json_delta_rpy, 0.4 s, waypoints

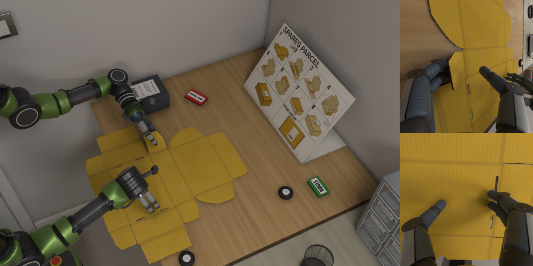R 533 -47 781, 28 0 -96, 13 -99 4, 77, tips 0 -47 145, 12 46 147, -12 48 147. L 633 151 809, 31 -59 -74, -21 -80 56, 47, tips 0 33 146, 12 -32 147, -12 -31 146. Base. Camera 356 -854 2121, 26 57 -78, 91 -41 0

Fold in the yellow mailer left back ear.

{"right": {"position": {"x": 0.1, "y": -1.2, "z": -14.6}, "rotation": {"roll": 0.2, "pitch": 0.0, "yaw": 0.1}, "grip": 0.60, "thumb": {"thumb_x": 0.0, "thumb_y": -0.4, "thumb_z": 0.6}, "index": {"index_x": 0.0, "index_y": 0.3, "index_z": 0.0}, "middle": {"middle_x": 0.0, "middle_y": -6.1, "middle_z": 1.0}}, "left": {"position": {"x": 2.9, "y": -63.1, "z": 23.3}, "rotation": {"roll": 10.0, "pitch": -0.3, "yaw": 4.1}, "thumb": {"thumb_x": 0.0, "thumb_y": 0.2, "thumb_z": -0.6}, "index": {"index_x": 0.0, "index_y": 1.8, "index_z": 0.3}, "middle": {"middle_x": 0.0, "middle_y": -0.3, "middle_z": 0.1}}, "base": {"forward": -0.1, "left": 0.1, "turn_left": 0.0}}
